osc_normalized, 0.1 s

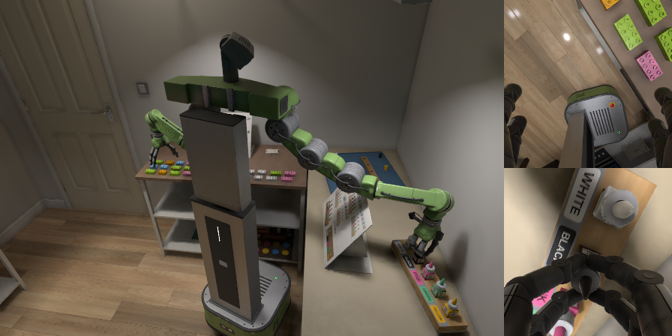R 88 -797 99, 0 0 -100, 83 -56 0, 0, tips 19 -9 145, 18 6 145, -18 5 144, -18 -10 145. L 77 543 187, 0 0 -100, 96 -30 0, 126, tips 18 74 147, 18 -74 147, -18 -74 147, -18 74 147. Base. Camera -957 -690 1061, 72 45 -54, 50 -86 -5

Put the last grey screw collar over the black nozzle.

[-0.002, 0.000, 0.000, 0.000, 0.004, -0.349, 1.00, 0.000, 0.000, 0.000, 0.000, 0.000, 0.000, 0.000, 0.000, 0.000, 0.000, 0.000, 0.000, 0.000, 0.000, 0.000, 0.000, 0.000, 0.000, -1.00, 0.000, 0.000, 0.000, 0.000, 0.000, 0.000, 0.000, 0.000, 0.000, 0.000, 0.000, 0.000, 0.000, 0.000, 0.000]
